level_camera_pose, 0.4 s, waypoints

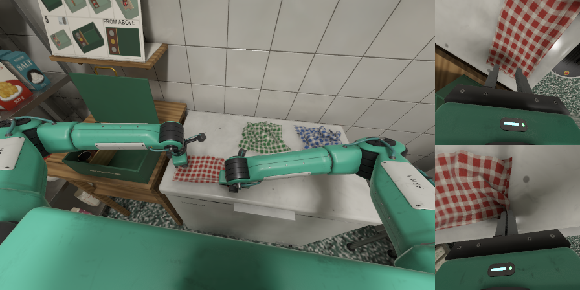R 66 631 287, 3 97 23, 99 0 -14, 2. L -139 575 371, 0 98 22, 18 21 -96, 36. Base. Head 9 52. Camera 653, 0 79 62, 100 0 0
R516658322503597523599500486002 L465644343500598522518521404036 B500500500 E500500

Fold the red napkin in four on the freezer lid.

R516658322504597523599500486003 L472641349495599509538510408036
